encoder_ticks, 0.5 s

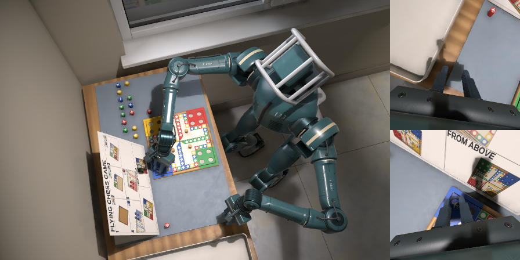R joints 102 29 -112 81 -91 55 35, 616 -128 56, 39 14 -91, 34 -94 0, 19. L joints 88 58 -81 112 -105 78 44, 510 233 111, 42 -9 -90, -18 -98 1, 32. Torso joints 247. Base. Camera 734 369 1576, -22 -33 -92, -81 59 -2
3210,2377,770,2971,1014,2670,2443,19,3049,2707,1130,3322,850,2939,2554,32,247,0,0,2048

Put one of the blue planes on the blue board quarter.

3191,2374,765,2967,999,2652,2452,0,3049,2707,1130,3322,850,2939,2554,32,247,0,0,2048
